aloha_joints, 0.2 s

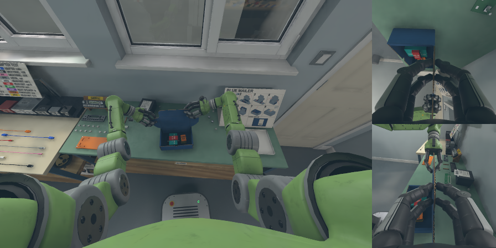R joints 8 15 55 13 104 -114 25, 600 -41 244, 3 92 -40, 100 0 7, 0, tips 18 -7 147, 18 9 148, -18 8 147, -18 -9 147. L joints 17 27 26 38 88 -128 -146, 600 181 162, 0 -68 -73, 100 0 0, 1, tips 18 8 147, 18 -9 147, -18 -8 147, -18 9 147. Torso joints 813. Base. Camera 107 -4 848, 56 -4 -83, -6 -100 0
[0.289, 0.478, 0.446, 0.671, 1.527, -2.231, -2.540, 0.01, 0.018, 0.008, 0.147, 0.018, -0.009, 0.147, -0.018, -0.008, 0.147, -0.018, 0.009, 0.147, 0.143, 0.270, 0.961, 0.233, 1.807, -1.997, 0.441, 0.00, 0.018, -0.007, 0.147, 0.018, 0.009, 0.148, -0.018, 0.008, 0.147, -0.018, -0.009, 0.147, 0.813, 0.000, 0.000, 0.000]

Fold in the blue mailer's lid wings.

[0.289, 0.478, 0.448, 0.671, 1.529, -2.232, -2.537, 0.00, 0.018, 0.005, 0.146, 0.018, -0.006, 0.146, -0.018, -0.006, 0.146, -0.018, 0.005, 0.146, 0.150, 0.094, 1.037, 0.389, 1.794, -1.918, 0.240, 0.00, 0.018, -0.005, 0.146, 0.018, 0.005, 0.145, -0.018, 0.005, 0.145, -0.018, -0.005, 0.146, 0.813, 0.000, 0.000, 0.000]
